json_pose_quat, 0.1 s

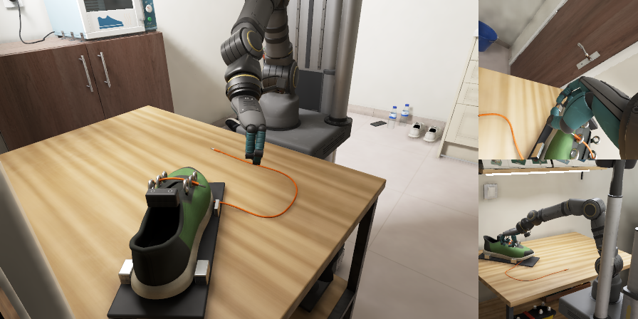R 529 253 929, 19 9 -98, 69 70 19, 5, tips 15 27 90, 15 52 92, 6 37 62. Base. Camera 893 537 1193, -66 -57 -48, -64 77 -4
{"arm": {"position": [0.529, 0.253, 0.929], "rotation": [0.069, 0.381, 0.919, 0.077], "gripper": 0.005, "thumb": [0.015, 0.027, 0.090], "index": [0.015, 0.052, 0.092], "middle": [0.006, 0.037, 0.062]}, "base": [0.000, 0.000, 0.000]}

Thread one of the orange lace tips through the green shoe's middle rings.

{"arm": {"position": [0.577, 0.224, 0.941], "rotation": [0.063, 0.419, 0.906, 0.003], "gripper": 0.006, "thumb": [0.015, 0.026, 0.091], "index": [0.015, 0.053, 0.092]}}
